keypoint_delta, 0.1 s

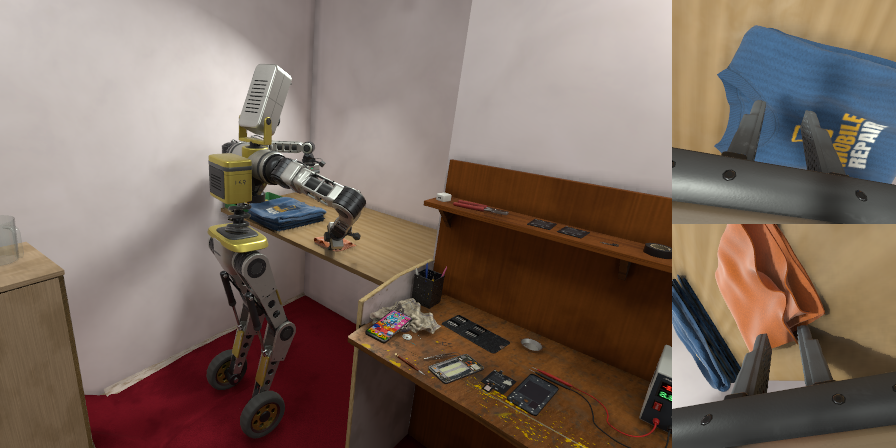R 13 640 1614, -20 67 71, 18 74 -64, 27. L -109 494 2025, 7 100 -3, -70 3 -72, 36. Base. Camera 1492, 2 32 95, 100 -6 0

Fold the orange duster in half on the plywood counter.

R501504498503513488496486512 B500500500
